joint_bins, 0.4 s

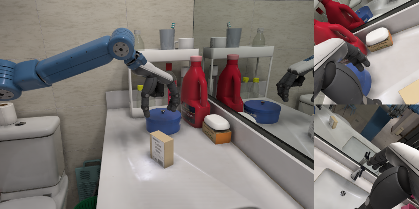R joints 104 25 -86 118 -111 94 -89, 640 44 1297, 0 0 -100, 100 0 0, 136, tips 21 -15 175, 30 148 177, 6 149 178, -18 150 173, -40 147 146. L joints 6 47 -1 110 27 -78 38, 685 544 956, 1 0 -100, -92 -39 0, 90, tips 22 -10 176, 34 -123 178, 9 -121 178, -14 -57 94, -31 -55 84. Torso joints 507. Camera 543 -163 1226, 17 93 -33, 98 -19 -2

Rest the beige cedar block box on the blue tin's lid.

128 128 128 128 128 128 128 255 128 128 128 128 128 128 128 128 128 128 128 128 128 128 128 133 111 109 152 102 102 151 129 128 124 128 128 135 128 128 134 128 128 128 128 128 128 128 128
